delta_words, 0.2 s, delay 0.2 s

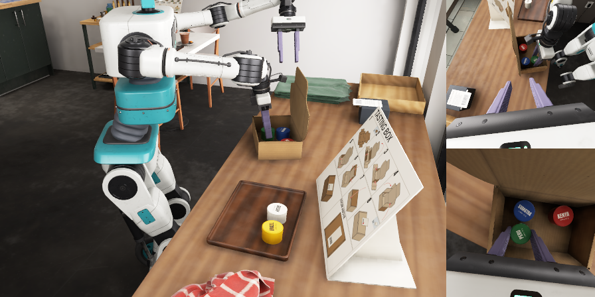R 163 652 1376, 17 98 0, 2 0 -100, 52. L 254 419 1548, 1 87 -50, -100 0 -2, 50. Base. Camera 685, -1 47 88, 100 1 0

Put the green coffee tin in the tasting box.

R down 3 near 1 tipaway 0 open 12 L right 0
